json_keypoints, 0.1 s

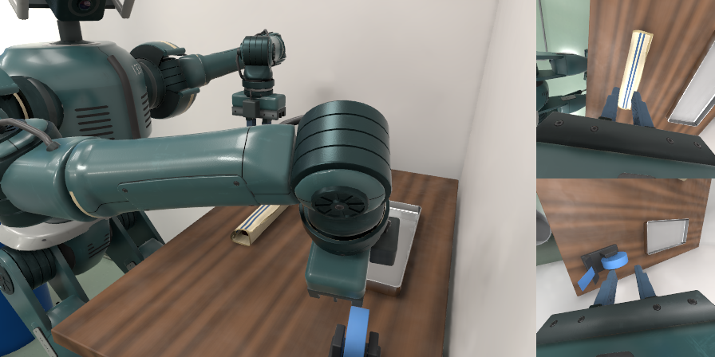R 625 -178 198, -7 56 -83, -12 82 56, 32. L 312 217 177, 1 0 -100, 100 0 1, 23. Base. Camera 702 -530 460, -41 82 -39, 90 44 0
{"right": {"points": [633.6, -244.5, 297.5, 628.2, -199.1, 183.6, 622.1, -156.8, 212.4]}, "left": {"points": [311.4, 217.4, 297.1, 333.6, 217.4, 177.3, 291.0, 217.4, 177.0]}, "base": [0.0, 0.0, 0.000]}

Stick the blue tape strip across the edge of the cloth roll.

{"right": {"points": [634.5, -248.1, 294.5, 629.0, -202.9, 180.6, 623.0, -160.5, 209.3]}, "left": {"points": [311.4, 217.3, 297.1, 333.5, 217.3, 177.3, 291.0, 217.3, 177.0]}, "base": [0.0, -0.1, 0.000]}
